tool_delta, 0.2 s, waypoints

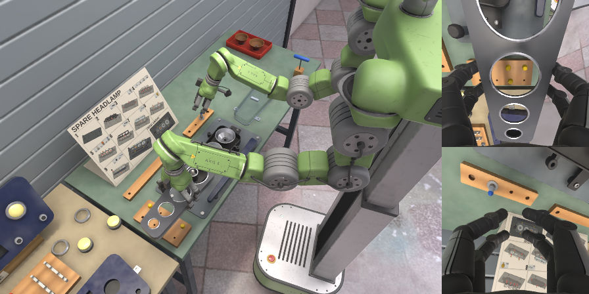R -85 953 955, -37 93 4, -13 -1 -99, 19, tips 18 -18 147, 18 18 147, -18 18 147, -18 -17 147. L -133 935 527, 0 100 0, 83 0 -56, 91, tips 19 54 147, 18 -53 147, -18 -51 147, -18 52 146. Base. Camera 1094, 0 79 61, 100 0 0

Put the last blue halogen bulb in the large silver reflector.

R491460518501500499501t500500500i500500500m500500500r500500500 L500500500500500500485t500468497i499548492m499545491r499457492 B500500500
